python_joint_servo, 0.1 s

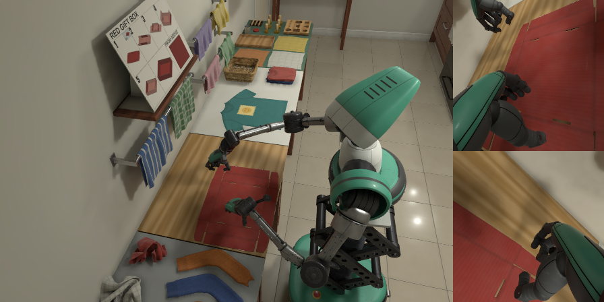R joints 71 21 -62 72 43 -80 44, 627 -86 88, -18 -1 -98, 98 -1 -18, 28, tips 17 17 107, 16 76 107, 6 44 74, -10 40 66, -21 39 60. L joints 28 37 -23 111 57 -78 -18, 481 145 67, -1 1 -100, -61 79 1, 73, tips 15 -3 125, 21 -90 126, 4 -91 125, -12 -92 122, -28 -93 108. Torso joints 253. Base. Camera 262 1020 1303, 20 -70 -68, -97 -23 -6
right.servo_j([1.243, 0.370, -1.085, 1.264, 0.752, -1.391, 0.763])
right.gripper.move(0.028)
right.move_thumb(0.017, 0.017, 0.107)
right.move_index(0.016, 0.076, 0.107)
right.move_middle(0.006, 0.044, 0.074)
right.move_ring(-0.010, 0.040, 0.066)
right.move_little(-0.021, 0.039, 0.060)
left.servo_j([0.493, 0.644, -0.401, 1.933, 0.994, -1.355, -0.321])
left.gripper.move(0.073)
left.move_thumb(0.015, -0.003, 0.125)
left.move_index(0.021, -0.090, 0.126)
left.move_middle(0.004, -0.091, 0.125)
left.move_ring(-0.012, -0.092, 0.122)
left.move_little(-0.028, -0.093, 0.108)
torso.move(0.253)
base.move(0.000, 0.000, 0.000)

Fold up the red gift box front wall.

right.servo_j([1.245, 0.350, -1.088, 1.221, 0.746, -1.368, 0.751])
right.move_thumb(0.017, 0.018, 0.107)
left.servo_j([0.571, 0.559, -0.483, 1.794, 0.992, -1.322, -0.430])
left.move_ring(-0.012, -0.091, 0.122)
